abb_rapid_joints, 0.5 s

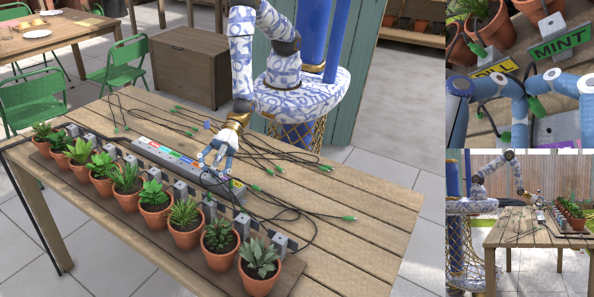R joints 5 48 15 122 4 -51 137, 646 85 99, 88 12 -47, -34 -54 -77, 4, tips 0 -3 132, 11 8 132, -11 7 132. Torso joints 560. Base. Camera 1224 579 736, -64 -49 -58, -60 80 -1
MoveAbsJ [5.3,47.9,15.4,121.8,3.7,-50.8,137.3], vmax, fine, tool0;
g_MoveTo 3.5;
Set_thumb [0.0,-3.2,131.8];
Set_index [11.1,7.9,131.7];
Set_middle [-10.7,6.5,131.6];
Set_torso [560.3];
Set_base [0.0,0.0,0.0];

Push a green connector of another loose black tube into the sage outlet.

MoveAbsJ [5.3,48.7,15.3,121.7,3.3,-52.0,137.4], vmax, fine, tool0;
g_MoveTo 0.0;
Set_thumb [0.0,-1.2,130.3];
Set_index [9.1,5.4,130.2];
Set_middle [-8.2,4.5,130.1];
Set_base [-0.1,0.1,0.0];
